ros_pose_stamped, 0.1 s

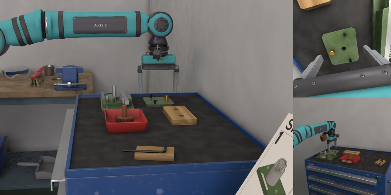R 861 -77 1007, 1 0 -100, -99 11 -1, 110. Camera 494 -1310 1277, 25 94 -23, 97 -25 1
pose: {position: {x: 0.8610, y: -0.0773, z: 1.0070}, orientation: {x: -0.667, y: 0.745, z: -0.002, w: 0.002}}
gripper: {position: 0.1100}

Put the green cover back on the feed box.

pose: {position: {x: 0.8618, y: -0.0778, z: 1.0055}, orientation: {x: -0.666, y: 0.746, z: 0.000, w: 0.000}}
